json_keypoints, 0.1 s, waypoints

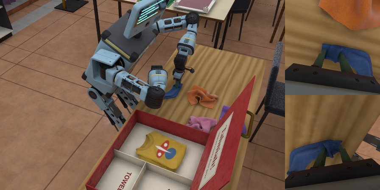R 284 -40 823, -1 0 -100, -83 -56 1, 40. L 384 135 823, 0 -1 -100, 0 -100 1, 43. Base. Camera 786 -1303 2056, -32 67 -67, 90 43 0
{"right": {"points": [285.4, -40.4, 942.9, 308.8, -23.7, 822.6, 259.3, -57.0, 823.1]}, "left": {"points": [383.7, 136.3, 942.7, 383.7, 103.9, 823.0, 383.4, 166.6, 822.4]}, "base": [0.0, 0.0, 0.000]}

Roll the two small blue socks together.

{"right": {"points": [281.9, -44.5, 946.9, 305.4, -28.0, 826.6, 255.4, -60.5, 827.2]}, "left": {"points": [384.0, 140.1, 942.7, 383.5, 108.3, 822.8, 383.7, 171.2, 822.6]}, "base": [0.1, -0.1, 0.000]}
